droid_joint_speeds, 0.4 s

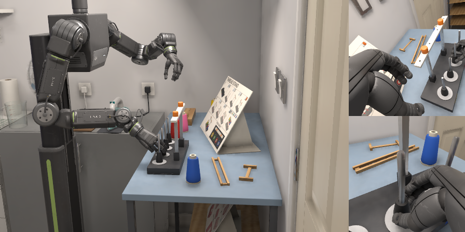R joints -22 13 -16 112 -29 -45 99, 411 -173 913, 49 40 -77, 64 -77 0, 18, tips 13 22 105, 20 52 105, 6 54 105, -9 36 47, -18 35 43. L joints 35 54 -37 128 74 -69 23, 408 115 1155, -22 -27 -94, -77 64 0, 40, tips 13 -13 104, 20 -66 105, 6 -65 106, -8 -34 55, -18 -32 50. Torso joints 915. Base. Camera 680 -1673 1449, -14 96 -25, 99 13 -3

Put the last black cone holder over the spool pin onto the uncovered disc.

[0.00, 0.00, 0.00, -0.01, 0.00, 0.01, 0.00, 0.69, -0.001, -0.021, 0.003, 0.001, 0.016, 0.002, 0.000, 0.015, 0.002, 0.000, 0.000, 0.000, 0.000, 0.000, 0.000, 0.00, 0.00, 0.00, 0.00, 0.00, 0.00, 0.00, 0.51, 0.000, 0.000, 0.000, 0.000, 0.000, 0.000, 0.000, 0.000, 0.000, 0.000, 0.000, 0.000, 0.000, 0.000, 0.000, 0.000, 0.000, 0.000, 0.000]
